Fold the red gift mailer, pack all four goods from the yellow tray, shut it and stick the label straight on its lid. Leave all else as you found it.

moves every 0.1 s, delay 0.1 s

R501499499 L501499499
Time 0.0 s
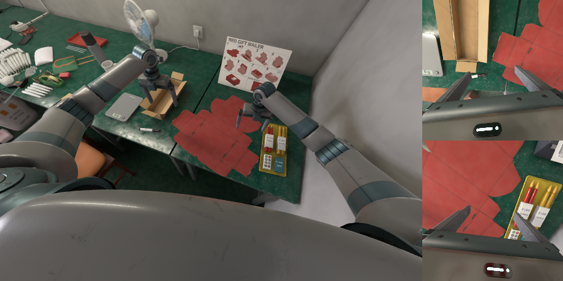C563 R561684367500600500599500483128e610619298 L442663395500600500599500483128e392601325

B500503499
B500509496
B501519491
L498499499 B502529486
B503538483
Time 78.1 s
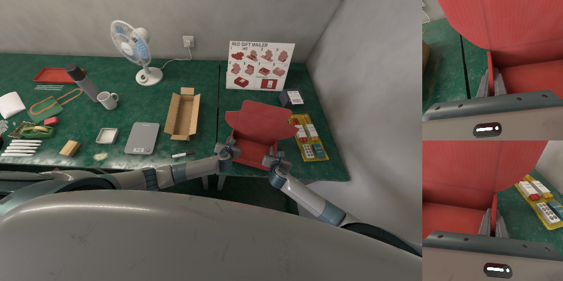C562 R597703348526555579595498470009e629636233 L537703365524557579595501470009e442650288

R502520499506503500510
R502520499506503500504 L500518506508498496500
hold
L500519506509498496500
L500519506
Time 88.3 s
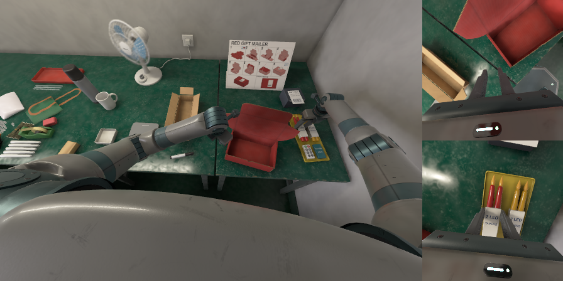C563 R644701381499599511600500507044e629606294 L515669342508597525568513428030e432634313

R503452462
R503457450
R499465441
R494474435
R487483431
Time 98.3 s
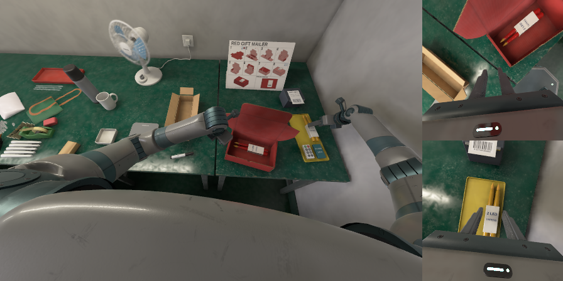C562 R662697381497591540600501506057e643606275 L515669342508597525568513428030e431634313

R498523503
R499515502
R499508500500500499460
R499501500500500499460
R499498499500499499460
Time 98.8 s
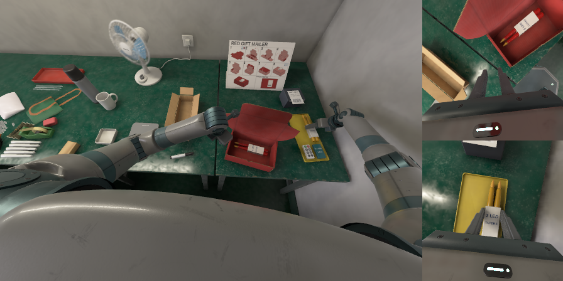C562 R662705383497591541600501506044e636610281 L515669342508597525568513428030e431634313

R499498499500500500490
R499498499500500500490
R499498499500500500490
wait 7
R499497498
hold
hold
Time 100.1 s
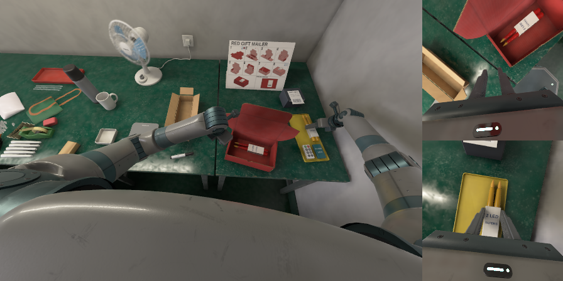C562 R662705383497591540600500507044e636610281 L515669342508597525568513428030e431634313

R498497499
R498497499
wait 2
R499480498
R498463495e523486483
R496451486e534481469
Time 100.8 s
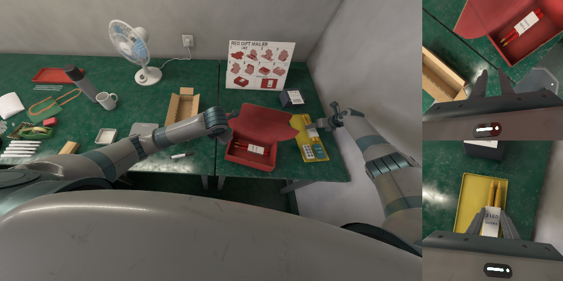C562 R662704382497591540600500507044e637609280 L515669342508597525568513428030e431634313

R491451474e538480459
R486456458e539480447
R481461445e539478439
R478468436e536476435
R477475431e532473436
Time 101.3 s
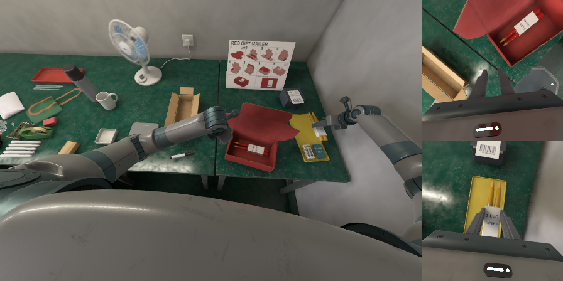C562 R659686372498591541600499506044e652601263 L515669342508597525568513428030e431634313

R476484428
R475491427
R475495426
R474497427500499501500
R471498430500497501500
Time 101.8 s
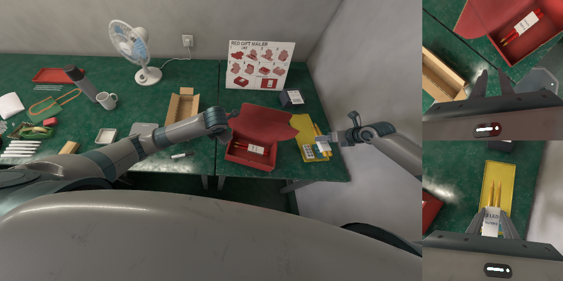C562 R650680346498591541600499506044e663590238 L515669342508597525568513428030e431634313

R465498436500493501500
R453498449499485501500
R441497462499477500500
R431497474499470500500
R425497482500466500500
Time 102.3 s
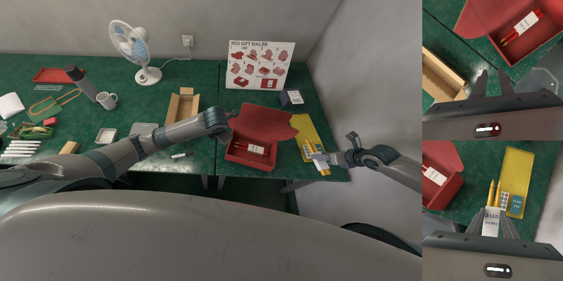C562 R636680323492591540598500519044e667579225 L515669343508597525568513428030e431634314

R422497487500465501500
R421497492500465501500
R422499499500467501500
R423500508500469500500
R424502514500471500500
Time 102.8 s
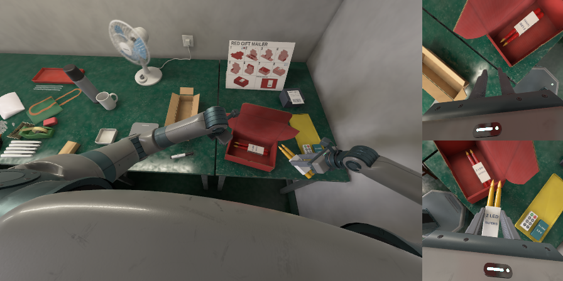C562 R607679318475591533580500560044e665586230 L515669342508597525568513428030e431634314

R425502517500473500500
R425502519500473500500e471541553
R425502519500474500500e468538557
R426502520500474500500
R429502518500475500500
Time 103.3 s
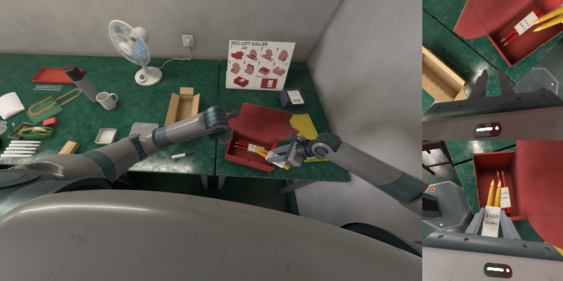C562 R578681325465591521551500586044e655603248 L515669342508597525568513428030e432634313

R448501513501481500500
R469500507
hold
hold
R499499499500500500500
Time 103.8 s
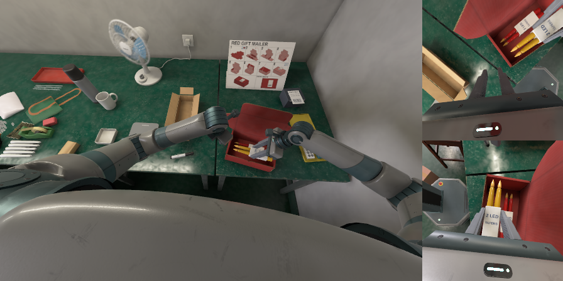C562 R559681330461591513530500595044e646611262 L515669342508597525568513428030e432634313

hold
R499501500
R500513502
R500528503
R500540504
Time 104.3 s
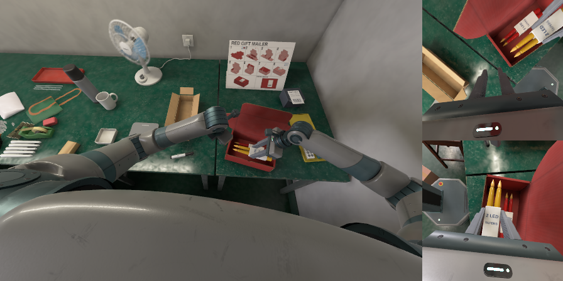C562 R559682330461591512530500595044e645612263 L515669342508597525568513428030e432634313

R500544505
R500541504
R500536502
R500529501
R500523500
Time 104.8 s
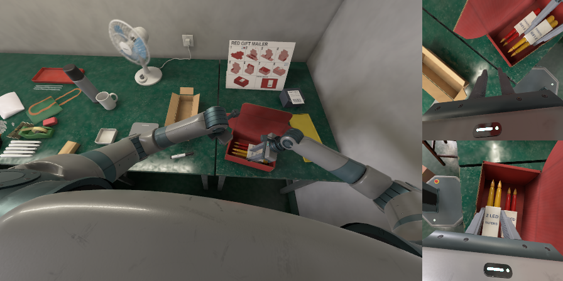C562 R559698332461591512530500595044e641618262 L515669342508597525568513428030e432634313

R500515500
R500507500500500500510
R499502500500500500508
hold
hold
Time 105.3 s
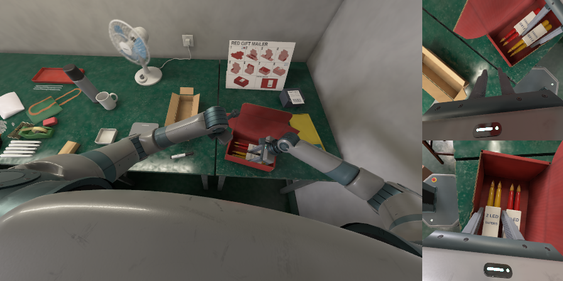C562 R560704333461591512530500595052e639620262 L515669342508597525568513428030e432634313

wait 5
R499499500
hold
hold
R502479499
R506459497
R513442495
R520439492500502499500
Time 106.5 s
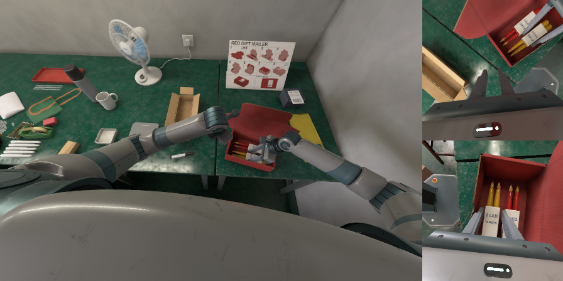C562 R560700333461591512530500595052e641618262 L515669342508597525568513428030e432634313

R529446489499507499500
R539457486499515499500
R548472483498523499500
R554484480498530499500
R558491479498535498500
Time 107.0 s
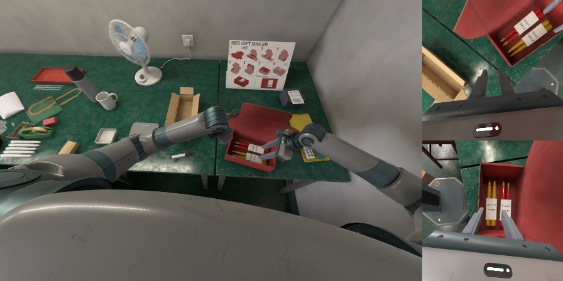C562 R572681329464592517542500591052e652606254 L515669342508597525568513428030e432634313

R560494478498538498500
R560495479498538498500
R561495480497538497496
R562497485495535496500
R565498490492532496500
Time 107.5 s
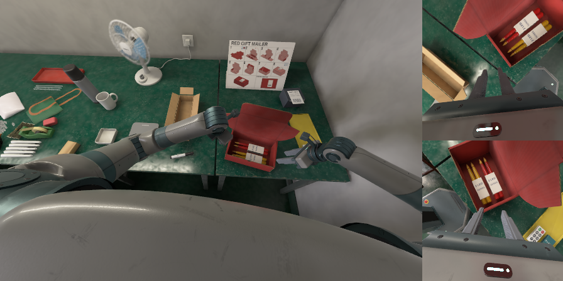C562 R596678321478593529580501560048e661595237 L515669342508597525568513428030e432634314

R568500498488528495500
R571502505484524494500
R572503510481521494500
R571504513480519495500
R564503521482516495500
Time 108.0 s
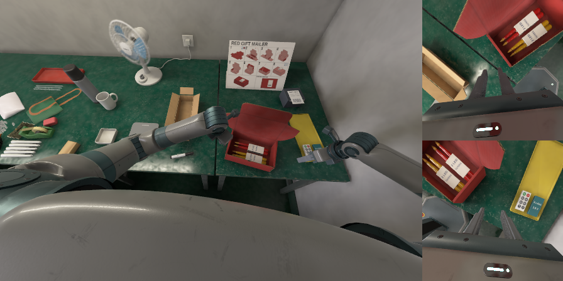C562 R623679320494598518597502525048e664589235 L515669342508597525568513428030e431634314

R554503529486513496500
R541507540491509497500
R531513547495505498500
R520524544
R513532536
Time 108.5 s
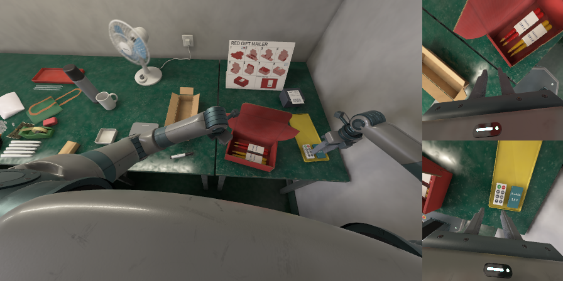C562 R644682332499600501600501508048e659595250 L515669342508597525568513428030e431634314

R507528522
hold
hold
hold
hold
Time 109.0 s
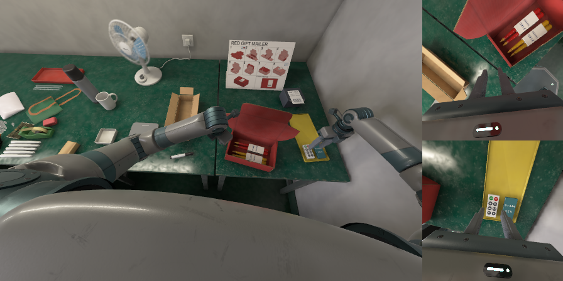C562 R648691341499600500600501507048e654601259 L515669342508597525568513428030e431634313

hold
hold
hold
R498514499
R498527499
R498536499
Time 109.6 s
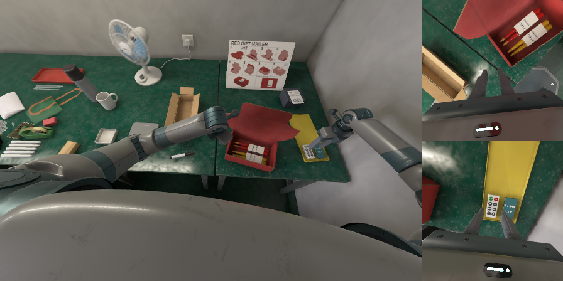C562 R648692341500600500600500507048e653601259 L515669342508597525568513428030e431634313

R499533500e488513509
R499529500
R499524499
R500517499
R499509499500500499460
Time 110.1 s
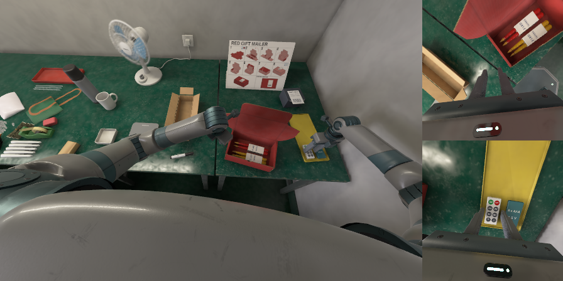C562 R648705341499600500600501507048e649607261 L515669342508597525568513428030e431634313

R499501499500500500460
R498498499500501500490
R498498499500500500490
R498498499500500500490
hold
R499498499
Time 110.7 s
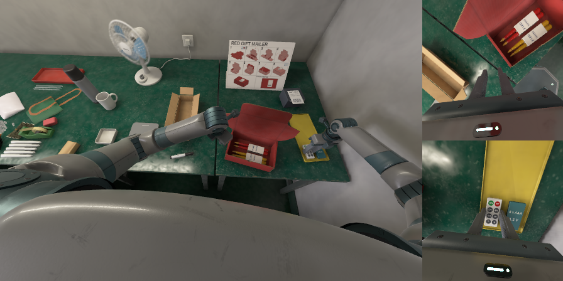C562 R647707341500600500600500507038e648608262 L515669342508597525568513428030e431634313

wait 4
R499481499
R499464498
R498449494
R495444488
R492445478
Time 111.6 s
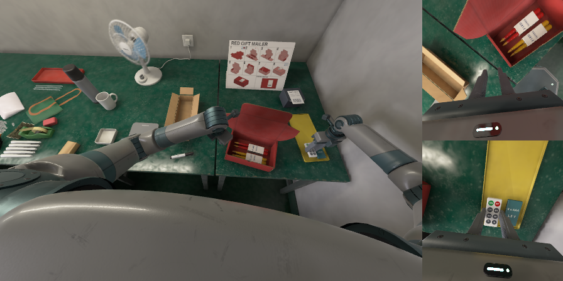C562 R647699341500600500600500507038e651604260 L515669342508597525568513428030e431634313

R489450469
R483462460500501500500
R476474455499502500500
R464485458499504501500
R452492465499506501500
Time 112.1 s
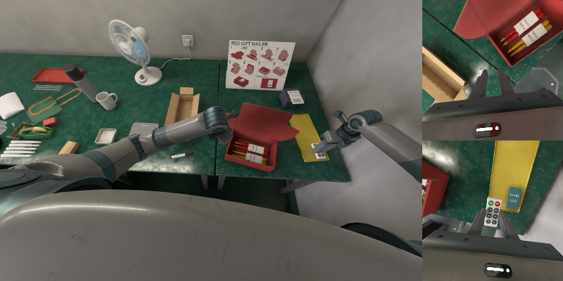C562 R643681330501600501600499506038e660594248 L515669342508597525568513428030e431634313

R441495475499508501500
R434496481500509501500
R431497486500510500500e488520512
R430497490500510500500
R432498497500510500500
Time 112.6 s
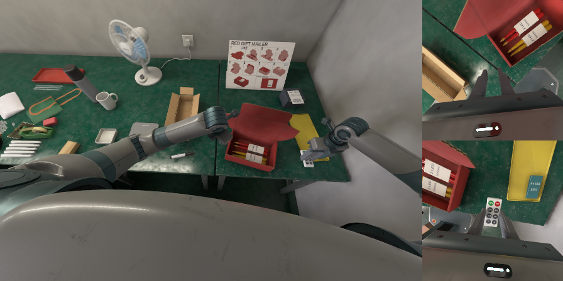C562 R621679320500600501600500496038e660597245 L515669342508597525568513428030e431634313

R432499505500509501500
R433501514500508501500
R433502521499507501500
R434502525500507500500
R434502527500507500500
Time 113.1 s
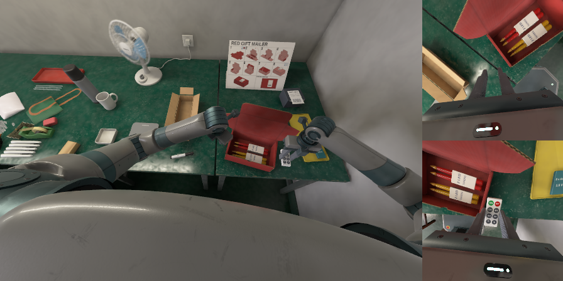C562 R595680322500600500599501484038e649610256 L515669342508597525568513428030e432634314

R434502527500507500500
R434502528500507500500
R434502528501507500500
R437502527501507500500
R453501519
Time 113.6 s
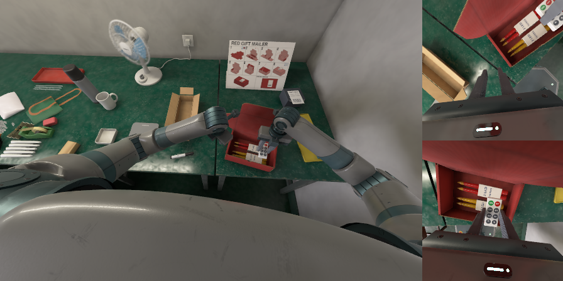C562 R570681333499600500597500475038e630622274 L515669342508597525568513428030e432634313

hold
hold
hold
hold
hold
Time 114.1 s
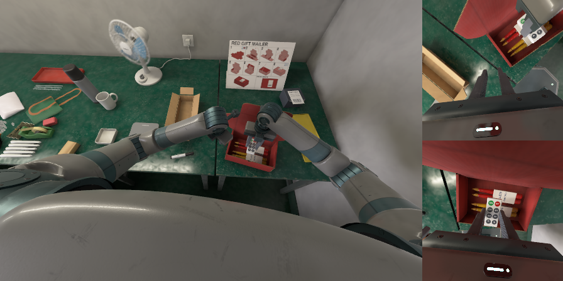C562 R559682338499600500596501470038e620626280 L515669342508597525568513428030e432634313

R500516503
R501533506500501499500
R501545507e491509496
R502546506e491509496
R501539504e493507496
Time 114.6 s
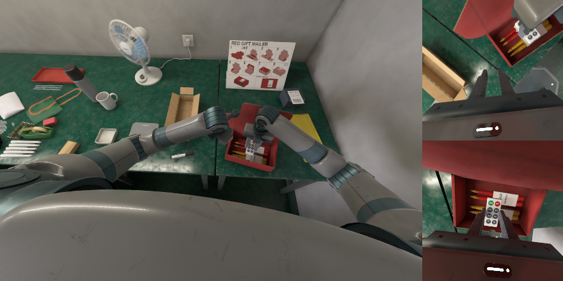C562 R559689340500600500595500470038e619627280 L515669342508597525568513428030e432634313

R501531501
R500519500
R500509500500500500510
R499503499500500500508
R499500499
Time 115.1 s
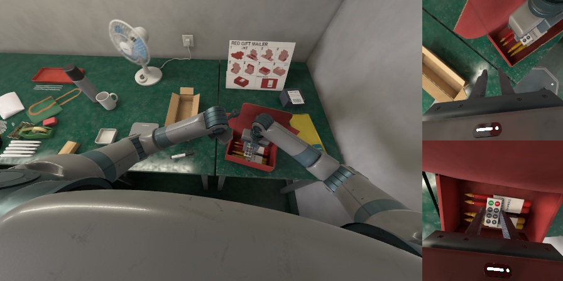C562 R559701341500600500595500470049e617630278 L515669342508597525568513428030e432634313

hold
hold
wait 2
R499479497
R499460494
R500445490501500500500
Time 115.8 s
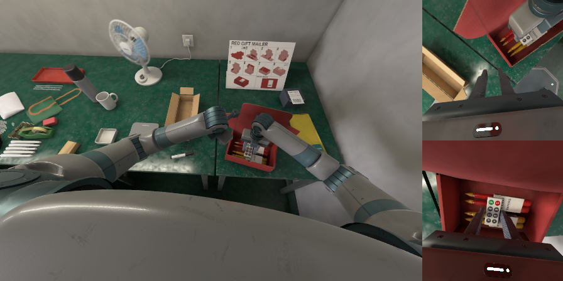C562 R559699341500600500595500470046e617629278 L515669342508597525568513428030e432634313

R505444484502500500500
R517454478504500499500
R532466475506500498500
R547480473509500497500
R558488472511500496500
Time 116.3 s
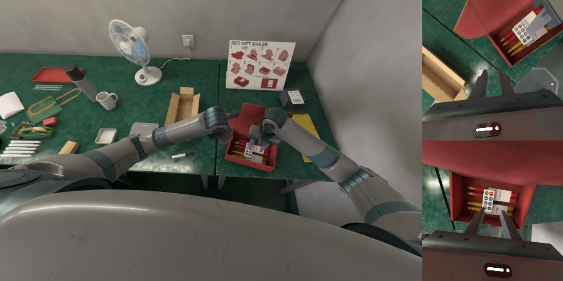C562 R565681334501600505595501470046e625625276 L515669342508597525568513428030e432634313

R564493472512500496500e556474445
R566495473512500496500e555468441
R567496473513500496500e553462439
R566496473512500496509
R567496475510498496500
